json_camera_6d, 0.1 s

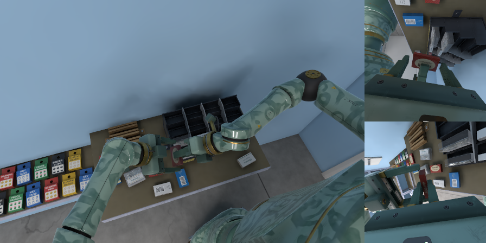R -9 108 742, -72 33 61, 67 14 72, 13. L -27 110 740, 65 14 74, -16 -94 32, 80. Base. Camera 869, 3 -48 -87
{"right": {"position": [-0.009, 0.108, 0.742], "rotation": [-0.151, -0.933, 0.326, 0.674, 0.144, 0.724], "gripper": 0.013}, "left": {"position": [-0.027, 0.110, 0.740], "rotation": [-0.741, 0.324, 0.588, -0.156, -0.935, 0.318], "gripper": 0.080}, "base": [0.000, 0.000, 0.000]}

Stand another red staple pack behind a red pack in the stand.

{"right": {"position": [-0.005, 0.106, 0.744], "rotation": [-0.179, -0.936, 0.303, 0.679, 0.105, 0.727], "gripper": 0.010}, "left": {"position": [-0.038, 0.114, 0.732], "rotation": [-0.775, 0.247, 0.582, -0.088, -0.954, 0.288], "gripper": 0.080}, "base": [0.000, 0.000, 0.000]}
